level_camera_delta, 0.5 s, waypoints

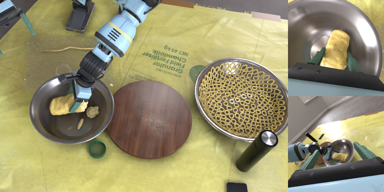R -342 795 687, 57 36 -74, -82 27 -50, 110. L -187 1045 625, -43 89 -17, -23 8 97, 66. Camera 1124, 7 84 53, 100 -8 0

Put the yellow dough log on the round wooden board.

R500500500 L502483499500500501498
